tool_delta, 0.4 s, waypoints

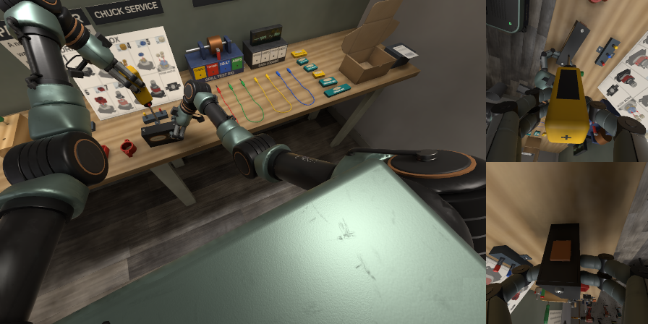R -294 594 487, -61 79 -5, 21 10 -97, 37, tips 0 -32 131, 12 22 130, -12 22 130. L -329 356 478, 28 93 24, -68 1 73, 36, tips 0 27 145, 12 -26 146, -12 -25 146. Base. Camera 649, 0 87 49, 100 0 0

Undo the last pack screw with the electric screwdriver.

R501500499500500500485t500512496i500490495m500489494 L462477515501500504485t500474491i500521493m500521492 B500500500
